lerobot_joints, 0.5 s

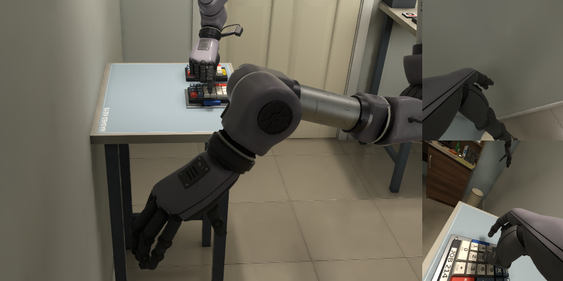R joints -49 55 103 110 -33 -91, 154 -388 57, 1 13 -99, 57 81 12, 18, tips 15 23 124, 22 69 125, 5 44 73, -11 40 65, -27 38 59. L joints 1 25 109 21 -71 8, 487 386 215, 0 0 -100, -100 0 0, 96, tips 15 12 123, 26 -105 124, 5 -106 125, -16 -106 122, -40 -102 103. Torso joints 627. Base. Camera 656 912 700, -32 -80 -51, -94 35 4
{"right_j1.pos": -48.7, "right_j2.pos": 55.0, "right_j3.pos": 103.0, "right_j4.pos": 109.6, "right_j5.pos": -32.9, "right_j6.pos": -90.9, "right_grip.pos": 19, "right_thumb_x.pos": 15.1, "right_thumb_y.pos": 23.1, "right_thumb_z.pos": 124.4, "right_index_x.pos": 22.5, "right_index_y.pos": 69.1, "right_index_z.pos": 125.3, "right_middle_x.pos": 5.0, "right_middle_y.pos": 43.6, "right_middle_z.pos": 73.4, "right_ring_x.pos": -11.3, "right_ring_y.pos": 40.0, "right_ring_z.pos": 65.5, "right_little_x.pos": -27.1, "right_little_y.pos": 37.9, "right_little_z.pos": 58.8, "left_j1.pos": 0.6, "left_j2.pos": 25.0, "left_j3.pos": 108.6, "left_j4.pos": 21.1, "left_j5.pos": -70.7, "left_j6.pos": 8.2, "left_grip.pos": 100, "left_thumb_x.pos": 15.0, "left_thumb_y.pos": 12.0, "left_thumb_z.pos": 123.1, "left_index_x.pos": 25.9, "left_index_y.pos": -105.4, "left_index_z.pos": 124.4, "left_middle_x.pos": 5.0, "left_middle_y.pos": -106.2, "left_middle_z.pos": 125.3, "left_ring_x.pos": -16.1, "left_ring_y.pos": -106.3, "left_ring_z.pos": 121.7, "left_little_x.pos": -39.7, "left_little_y.pos": -102.0, "left_little_z.pos": 103.2, "t1.pos": 627.0, "forward.pos": 0.0, "left.pos": 0.0, "turn_left.pos": 0.0}

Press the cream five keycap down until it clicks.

{"right_j1.pos": -45.9, "right_j2.pos": 50.4, "right_j3.pos": 100.5, "right_j4.pos": 105.7, "right_j5.pos": -36.4, "right_j6.pos": -90.5, "right_grip.pos": 19, "right_thumb_x.pos": 15.3, "right_thumb_y.pos": 23.1, "right_thumb_z.pos": 124.4, "right_index_x.pos": 22.6, "right_index_y.pos": 69.2, "right_index_z.pos": 125.2, "right_middle_x.pos": 5.0, "right_middle_y.pos": 43.6, "right_middle_z.pos": 74.4, "right_ring_x.pos": -11.4, "right_ring_y.pos": 40.0, "right_ring_z.pos": 65.8, "right_little_x.pos": -27.4, "right_little_y.pos": 37.8, "right_little_z.pos": 59.2, "left_j1.pos": 0.6, "left_j2.pos": 25.5, "left_j3.pos": 108.6, "left_j4.pos": 21.5, "left_j5.pos": -70.6, "left_j6.pos": 8.3, "left_grip.pos": 100, "left_thumb_x.pos": 15.0, "left_thumb_y.pos": 12.0, "left_thumb_z.pos": 123.1, "left_index_x.pos": 25.9, "left_index_y.pos": -105.4, "left_index_z.pos": 124.4, "left_middle_x.pos": 5.0, "left_middle_y.pos": -106.2, "left_middle_z.pos": 125.3, "left_ring_x.pos": -16.1, "left_ring_y.pos": -106.3, "left_ring_z.pos": 121.7, "left_little_x.pos": -39.7, "left_little_y.pos": -102.0, "left_little_z.pos": 103.2, "t1.pos": 626.7, "forward.pos": 0.0, "left.pos": 0.0, "turn_left.pos": 0.0}
